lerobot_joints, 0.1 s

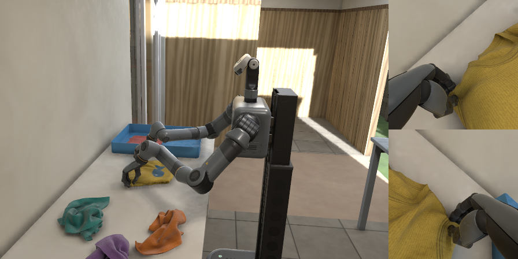R joints 30 37 -37 97 24 -72 45, 633 -180 817, -6 0 -100, 100 -1 -6, 1, tips 18 44 119, 25 62 124, 6 62 123, -14 60 121. L joints 34 31 -46 97 20 -77 54, 616 96 816, -7 1 -100, -100 0 7, 0, tips 18 -46 118, 25 -61 123, 6 -61 123, -14 -61 121. Torso joints 625. Base. Camera 187 1628 1605, 8 -95 -30, -100 -9 3
{"right_j1.pos": 29.6, "right_j2.pos": 36.6, "right_j3.pos": -37.3, "right_j4.pos": 96.5, "right_j5.pos": 23.9, "right_j6.pos": -72.4, "right_j7.pos": 45.2, "right_grip.pos": 1, "right_thumb_x.pos": 18.4, "right_thumb_y.pos": 44.2, "right_thumb_z.pos": 119.0, "right_index_x.pos": 24.9, "right_index_y.pos": 61.7, "right_index_z.pos": 123.5, "right_middle_x.pos": 5.6, "right_middle_y.pos": 62.0, "right_middle_z.pos": 123.0, "right_ring_x.pos": -13.8, "right_ring_y.pos": 60.5, "right_ring_z.pos": 121.1, "left_j1.pos": 34.1, "left_j2.pos": 30.7, "left_j3.pos": -45.6, "left_j4.pos": 96.7, "left_j5.pos": 19.5, "left_j6.pos": -76.9, "left_j7.pos": 53.6, "left_grip.pos": 0, "left_thumb_x.pos": 17.6, "left_thumb_y.pos": -46.1, "left_thumb_z.pos": 118.5, "left_index_x.pos": 24.8, "left_index_y.pos": -61.4, "left_index_z.pos": 123.3, "left_middle_x.pos": 5.6, "left_middle_y.pos": -60.7, "left_middle_z.pos": 122.9, "left_ring_x.pos": -13.8, "left_ring_y.pos": -60.6, "left_ring_z.pos": 121.1, "t1.pos": 625.2, "forward.pos": 0.0, "left.pos": 0.0, "turn_left.pos": 0.0}

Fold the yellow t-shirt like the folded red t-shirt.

{"right_j1.pos": 29.4, "right_j2.pos": 36.7, "right_j3.pos": -37.3, "right_j4.pos": 96.9, "right_j5.pos": 23.8, "right_j6.pos": -72.6, "right_j7.pos": 45.3, "right_grip.pos": 0, "right_thumb_x.pos": 20.4, "right_thumb_y.pos": 63.2, "right_thumb_z.pos": 109.9, "right_index_x.pos": 23.9, "right_index_y.pos": 45.2, "right_index_z.pos": 117.5, "right_middle_x.pos": 5.6, "right_middle_y.pos": 54.3, "right_middle_z.pos": 120.9, "right_ring_x.pos": -13.8, "right_ring_y.pos": 58.2, "right_ring_z.pos": 121.1, "left_j1.pos": 33.8, "left_j2.pos": 30.8, "left_j3.pos": -45.7, "left_j4.pos": 97.1, "left_j5.pos": 19.4, "left_j6.pos": -77.0, "left_j7.pos": 53.7, "left_grip.pos": 0, "left_thumb_x.pos": 20.6, "left_thumb_y.pos": -63.6, "left_thumb_z.pos": 109.9, "left_index_x.pos": 23.8, "left_index_y.pos": -44.9, "left_index_z.pos": 117.7, "left_middle_x.pos": 5.6, "left_middle_y.pos": -53.2, "left_middle_z.pos": 120.9, "left_ring_x.pos": -13.8, "left_ring_y.pos": -57.6, "left_ring_z.pos": 121.1, "t1.pos": 625.2, "forward.pos": 0.0, "left.pos": 0.0, "turn_left.pos": 0.0}
